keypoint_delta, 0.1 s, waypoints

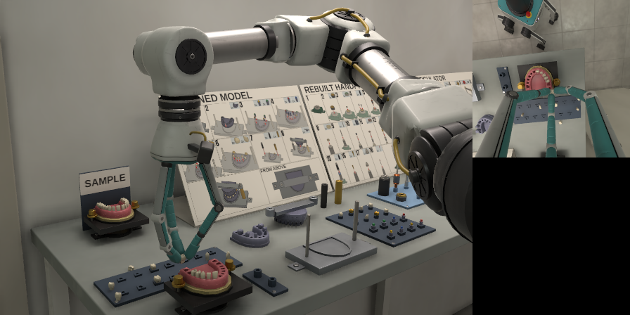R -78 329 706, 0 100 -2, -100 0 0, 6, tips 0 -9 200, 11 7 200, -6 4 199. Base. Camera 417, 0 25 97, 100 -1 0

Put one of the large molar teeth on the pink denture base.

R509511498497500502509500497t500505499i494496498m503498499 B500500500
